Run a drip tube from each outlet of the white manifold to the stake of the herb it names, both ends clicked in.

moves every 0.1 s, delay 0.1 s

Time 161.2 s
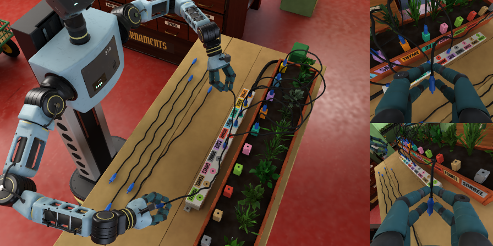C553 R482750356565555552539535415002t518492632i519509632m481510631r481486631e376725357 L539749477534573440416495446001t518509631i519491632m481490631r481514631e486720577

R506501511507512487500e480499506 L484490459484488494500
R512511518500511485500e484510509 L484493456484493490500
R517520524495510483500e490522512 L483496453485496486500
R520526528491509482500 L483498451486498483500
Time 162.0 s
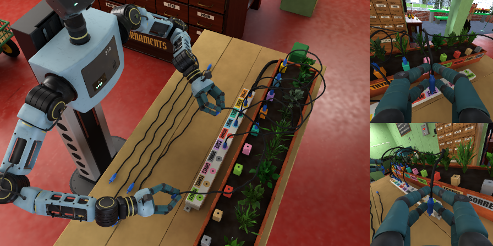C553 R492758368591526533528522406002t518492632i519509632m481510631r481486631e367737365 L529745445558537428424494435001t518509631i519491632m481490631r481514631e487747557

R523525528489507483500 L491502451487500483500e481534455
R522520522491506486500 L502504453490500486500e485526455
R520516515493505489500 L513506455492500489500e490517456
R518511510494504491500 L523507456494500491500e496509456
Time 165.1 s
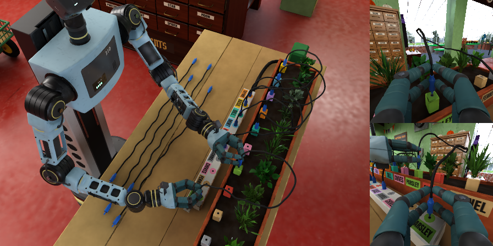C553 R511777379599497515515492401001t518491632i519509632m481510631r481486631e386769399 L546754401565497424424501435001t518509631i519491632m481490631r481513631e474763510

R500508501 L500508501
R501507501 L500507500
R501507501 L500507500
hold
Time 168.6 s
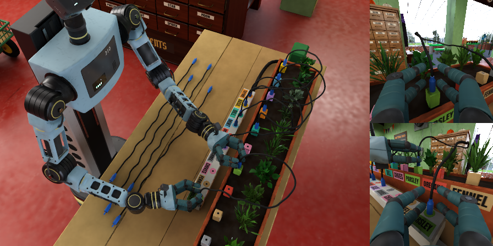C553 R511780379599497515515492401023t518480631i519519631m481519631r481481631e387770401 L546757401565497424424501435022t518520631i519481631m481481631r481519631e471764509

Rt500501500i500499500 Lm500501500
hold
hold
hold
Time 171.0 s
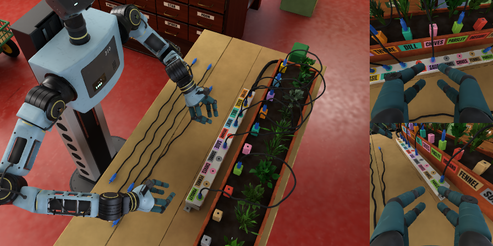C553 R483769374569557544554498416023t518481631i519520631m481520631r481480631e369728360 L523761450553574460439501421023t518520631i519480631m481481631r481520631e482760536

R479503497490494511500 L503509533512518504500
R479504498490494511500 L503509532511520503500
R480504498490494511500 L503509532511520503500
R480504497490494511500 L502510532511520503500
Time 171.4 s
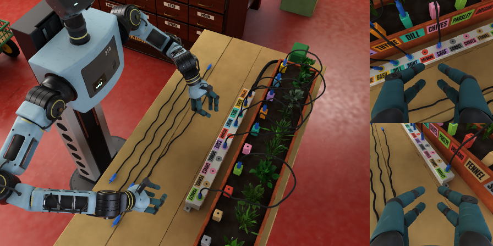C553 R476770372557571541561497421023t518481631i519520631m481520631r481480631e368721358 L523764461541583462424508435023t518520631i519480631m481481631r481520631e483756546

R479504497489494511500 L502510532511520503500
R479504497490494511500 L502510531511521503500
R479504497490495510500 L502510532512521503500
R479504497490495510500 L503510532512521503500
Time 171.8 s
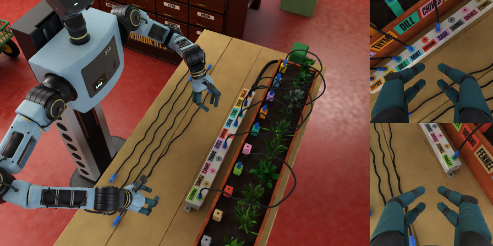C553 R468772371545582535567496426023t518481631i519520631m481520631r481480631e368715356 L524768472529589464411512456023t518520631i519480631m481481631r481520631e483751556

R479504497489494511500 L503510531512520503500
R479504497489494511500 L502510531511520503500
R480505497490494511500 L502510531511520503500
R479505497490495511500 L502510531511520503500
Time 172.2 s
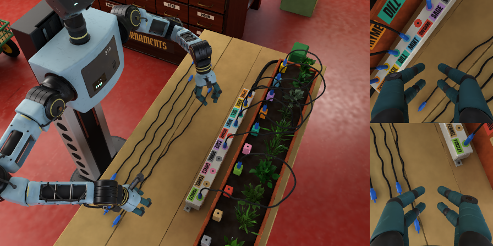C553 R461774369532591527572495431023t518481631i519520631m481520631r481480631e368712356 L524772483518594471403513482023t518520631i519480631m481481631r481520631e483746563

R479505498490494511500 L502510531512521503500
R479505497489494511500 L502511532512521503500
R478508497489494511500 L502513533512521503500
R476513497490495511500 L502517535511520503500
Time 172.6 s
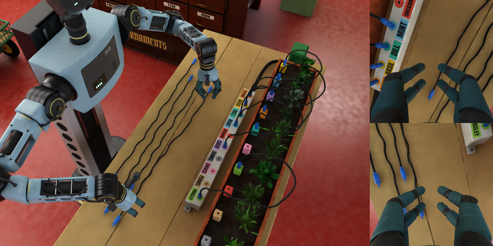C553 R454776368519597517577496437023t518481631i519520631m481520631r481480631e368712356 L525775493508598481401510508023t518520631i519480631m481481631r481520631e483740568

R475518497490495510500 L502520536511519503500
R476521497491495509500 L502522536510518502500
R479519497492496508500 L501520530508515502500
R485514498495497506500 L501515522506511501500
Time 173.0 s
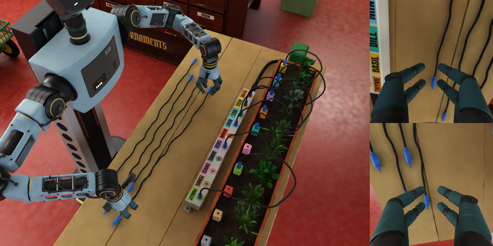C553 R446781366506600506581498442023t518481631i519520631m481520631r481480631e368711356 L526782506502600492405504532023t518520631i519480631m481481631r481520631e482736573

R491508499497498504500 L500509513504506501500
R495504500
hold
hold
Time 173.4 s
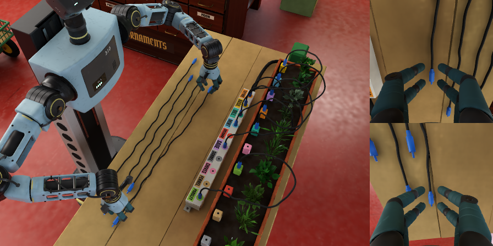C553 R442785365501600502583500444023t518481631i519520631m481520631r481480631e368713356 L526786511500600498409501541023t518520631i519480631m481481631r481520631e481734575

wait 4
L499500499
hold
hold
hold
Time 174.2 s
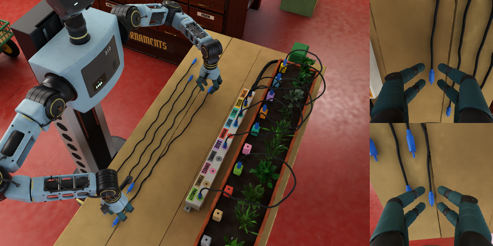C553 R442785365500600501583500444023t518481631i519520631m481520631r481480631e368713356 L526786511499600498409500541023t518520631i519480631m481481631r481520631e482734574

R498513500500497499500 L499511501
R498524500500495499500 L498521502
R498526501 L498523502
R499519501 L499517501
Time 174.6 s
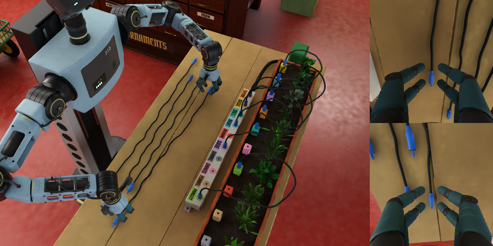C553 R442788365501600502584500446023t518481631i519520631m481520631r481480631e368714356 L526788511499600498409500541023t518520631i519480631m481481631r481520631e481735574

R499512501 L499512501
R499507500 L499508501
R499504500
hold
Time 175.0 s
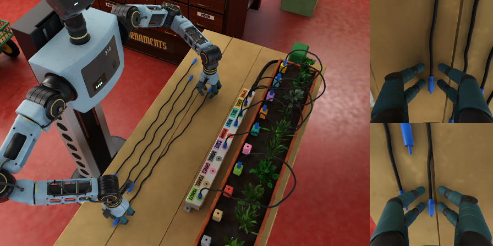C553 R442794365501600501585500448023t518481631i519520631m481520631r481480631e368718357 L525794512499600498409500541023t518520631i519480631m481481631r481520631e480736574

Rr500500501
Rm500500501 L500502500
Lr500500501
hold
Rt500505500i500496500m500495500r500504500 Lt500495500i500505500m500504500r500496500
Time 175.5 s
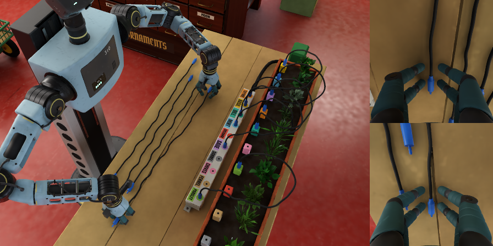C553 R442794365501600501585500448023t518481631i519520631m481520631r481481631e368719357 L525794512500600498409500541023t518520631i519480631m481480631r481519631e480737574

hold
Rt500505500i500496500r500505500 Lt500495500i500505500m500505500r500496500
Rt500505500i500496500m500495500r500505500 Lt500495500i500505500m500505500r500496500
Rt500505500i500496500m500495500 Lt500495500i500505500r500496500
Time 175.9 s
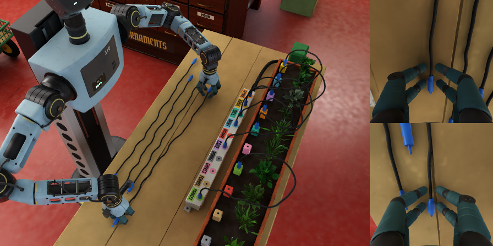C553 R442794365501600501585500448014t518485631i519516631m481517631r481482631e368719357 L525794512500600499409500541014t518515631i519484631m481482631r481518631e480737574

Rt500505500i500496500m500495500r500501500 Lt500495500i500505500m500505500r500501500
Rt500505500i500496500m500495500r500499500 Lt500495500i500505500m500505500
Rt500505500i500496500m500495500r500499500 Lt500495500i500505500m500505500
Rt500505500i500496500m500495500 Lt500495500i500505500m500505500
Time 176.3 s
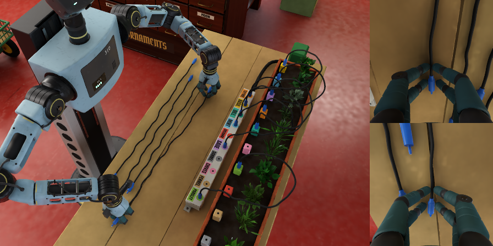C553 R442794365501600501585500448004t518492631i519512631m481514631r481482631e368719357 L526794512500600498409501541003t518509631i519490631m481486631r481517631e480737574

Rt500506500i500495500m500494500 Lt500494500i500506500m500505500
Rt500507499i500494500m500494500 Lt500499499i500502499m500505500
Rt500505498i500493498m500495498r500505499 Lt500495498i500506498m500504499r500497500
Rt501510495i500485493m500488494r500514496 Lt500490496i500514494m500511495r500489497
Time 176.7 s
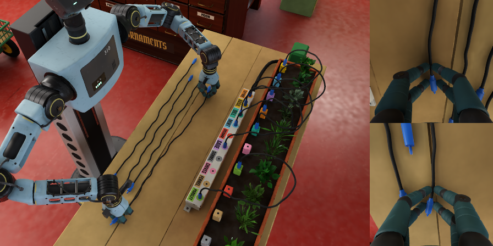C553 R442794365502600501586499448002t518494633i519512633m481510632r481482631e368718357 L526794512500600498409501541002t518508632i519490632m481490632r481518631e480737574

Rt501515492i500478489m500481490r500521492 Lt500485493i500521490m500517491r500482493
R499502501t500517491i500476488m500480489r500521491 L499501500t500484492i500524488m500519490r500480492
R500499501m500480490 L499498500
R500491502 L499491499
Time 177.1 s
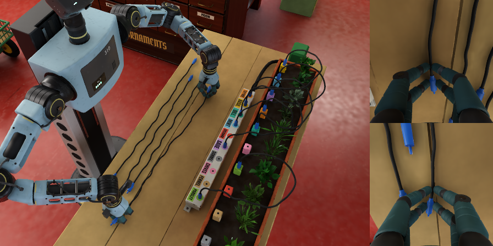C553 R442794365501600502585500448002t518494632i519512632m481509631r481485631e368718357 L525794512500600498409501541002t518508632i519490632m481491631r481515631e480737574

R501480504 L498479497
R501472505 L497472496
R501472505 L496473497
R501480504500499500500 L497480497
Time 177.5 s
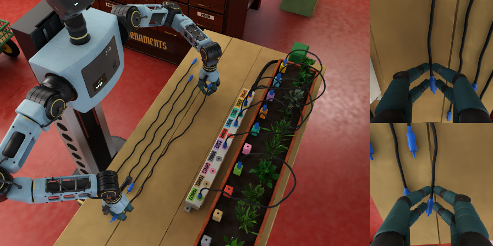C553 R442788367501600501585500448002t518494632i519512632m481509631r481485631e368715356 L525788510500600498409500541002t518508632i519490632m481491631r481515631e481735574

R500489502
L499495499
hold
R499499501
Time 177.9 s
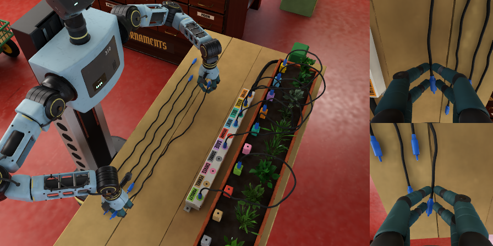C553 R443784367501600501586500449002t518494632i519512632m481509631r481485631e368713356 L525784510499600498409500541002t518508632i519490632m481491631r481515631e482734574

L499500501
hold
R502496499501501499500 L501496500499498500500
R506491498502502498500 L504490498497497501500
R514479494505503496500 L510479494494494501500
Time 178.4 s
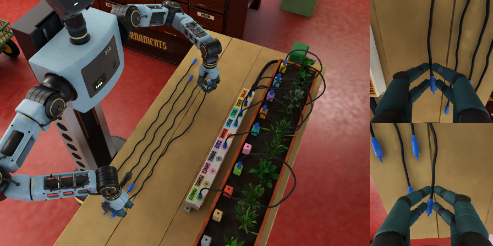C553 R443784367501600502586500448002t518494632i519512632m481509631r481485631e368712356 L525784510499600498409500541002t518508632i519490632m481491631r481515631e482734574

R523468491508504495500 L516469491490491502500
R530458488511506493500 L522459489487488502500
R535452486512507492500 L525452487485486503500
R537449485513507491500 L527448486484485503500
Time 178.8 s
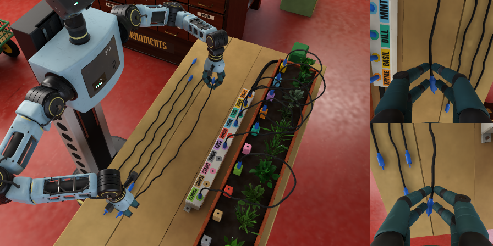C553 R451772364508599512582500443002t518494632i519512632m481509631r481485631e370715356 L531772506498599486404503530002t518508632i519490632m481491631r481515631e484734572

R537448486513507491500 L526448485483485503500
R537450487514508490500 L525451485483485503500
R537453488514508490500 L524454484483485503500
R536457490514508490500 L523458483483485502500
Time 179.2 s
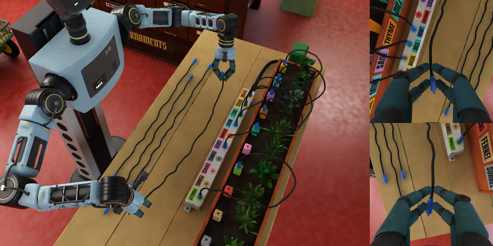C553 R465755359520594526577501436002t518494632i519512632m481509631r481485631e379724356 L540755500499594466401503511001t518507632i519490632m481491631r481515631e489734568

R535461491513508490500 L521461482483485502500
R535464492513508490500 L520464481483484503500
R534465493514508490500 L519465481483484503500
R534466494514508490500 L518466480482484503500
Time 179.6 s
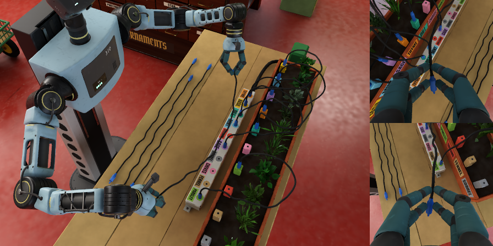C553 R478741356533586539571504430002t518494632i519512632m481509631r481485631e392727356 L548741494504586449400500492001t518507632i519490632m481491631r481515631e493733562

R534467494514508490500 L517467480482484502500
R534469496513508490500 L516469479482485503500
R534471499513508490500 L514470477483485502500
R536476506511507491500 L512474471485487502500
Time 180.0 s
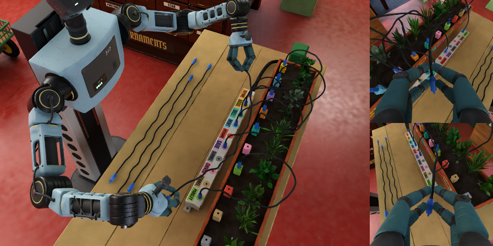C553 R490730355546574549565510425002t518494632i519512632m481509631r481485631e403726357 L555730486512574433403493475001t518507632i519490632m481491631r481515631e496734558

R537482515509506493500 L508480465487490501500
R540490527506504496500 L504487457490493499500
R542497537 L500493450492496498500
R544501545501501498500 L497497445494498497500
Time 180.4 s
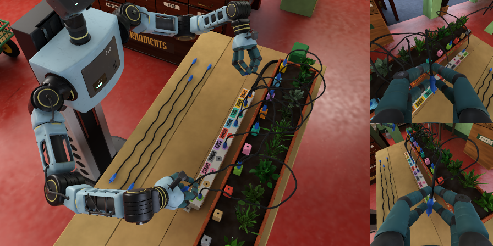C553 R504724361554565553561513422002t518494632i519512632m481509631r481485631e412726359 L558723473519564425407488465001t518507632i519490632m481491631r481515631e499735551

R544504548 L495499442495500497500
R544505550 L494500442496500496500
R542507549500501498500 L494501443495500496500
R535511546501502496500 L494505449494500495500
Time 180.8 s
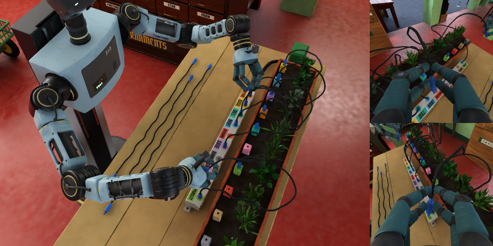C553 R519725377554565554561513422002t518494632i519512632m481509631r481485631e423727364 L558723453522559422407489465001t518507632i519490632m481491631r481515631e501737540

R525518542501503493500 L494510457492501493500
R511530536502505488500e485533508 L494518468489501491500
R498539530502506484500 L494524478487501489500
R487546525503507480500 L494530486485500488500
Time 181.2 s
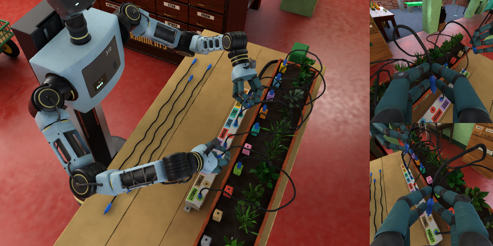C553 R528733391562559552559509420002t518494632i519512632m481509631r481485631e427733369 L557727439526549417406493467001t518507632i519490632m481491631r481515631e500741532

R482548523503508478500 L493531490484500487500
R480549523504508478500 L494533492483500487500
R482549522504508478500 L495532492484501487500
R486548520504508478500 L497531490484500488500
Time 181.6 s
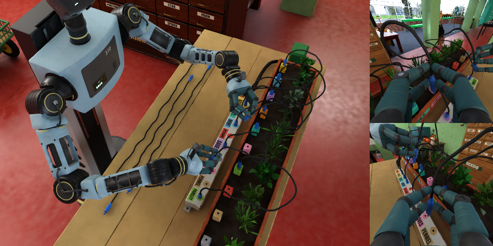C553 R523749399579539547552498414002t518494632i519512632m481509631r481485631e409750373 L555737434531528409405501468001t518507632i519490632m481491631r481515631e491752534

R491546518503508478500 L500527487485500488500
R499541514503509478500 L503523482487500490500
R506537510503509479500 L506518478488500491500
R510533507503508482500 L506516478490500492500
